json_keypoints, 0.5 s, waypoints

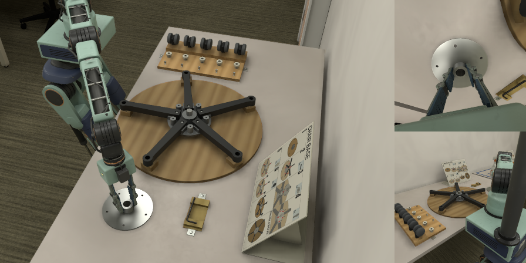R 444 -621 19, 13 -11 -99, 63 78 0, 36. Base. Camera 848 -1335 1116, -17 69 -70, 97 25 1
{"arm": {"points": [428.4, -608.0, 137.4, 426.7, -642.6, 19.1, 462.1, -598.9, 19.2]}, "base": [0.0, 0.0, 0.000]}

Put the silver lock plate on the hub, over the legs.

{"arm": {"points": [430.7, -597.7, 197.0, 432.1, -628.2, 78.8, 460.3, -594.0, 78.6]}, "base": [-0.4, 0.3, 0.000]}
